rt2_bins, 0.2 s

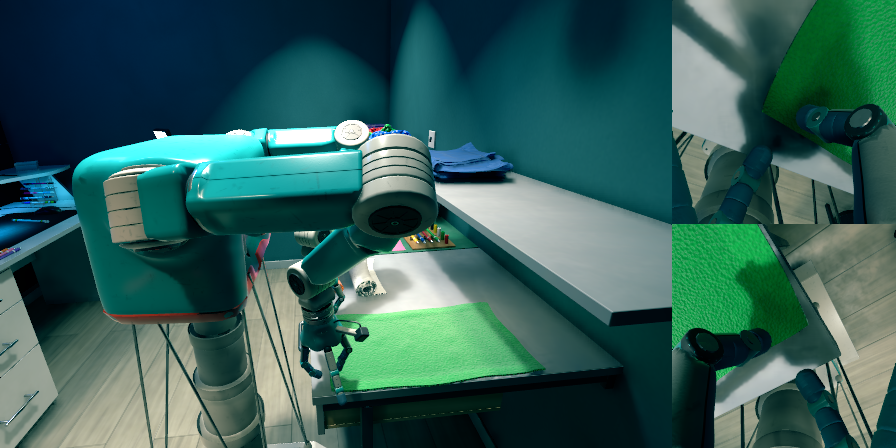R 267 -157 788, 10 0 -99, -96 -25 -10, 27, tips 0 -20 123, 96 0 109, 0 20 123, -96 0 109. L 266 60 788, 11 -1 -99, 96 -25 10, 27, tips 0 20 123, 95 0 110, 0 -20 123, -96 0 109. Base. Camera 273 -727 1298, 3 94 -33, 100 -5 -3

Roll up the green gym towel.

0 134 127 120 127 134 140 201 128 128 128 128 128 128 128 128 128 128 128 128 130 127 120 128 133 122 201 128 128 128 128 128 128 128 128 128 128 128 128 128 128 128
